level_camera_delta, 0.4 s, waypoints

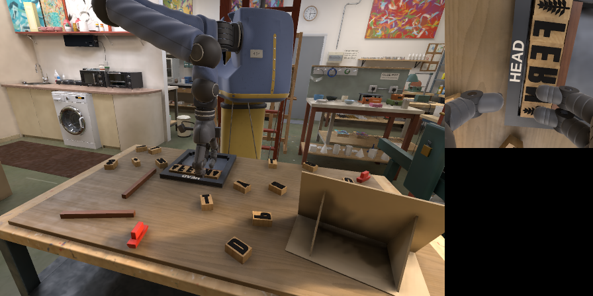R -49 326 633, 0 100 1, 20 -1 98, 39, tips 0 -31 158, 15 30 160, -15 30 160. Base. Camera 1266, 1 36 93, 100 -3 0

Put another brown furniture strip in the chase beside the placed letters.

R413501442499491500483t500508499i500490499m500490499 B500500500
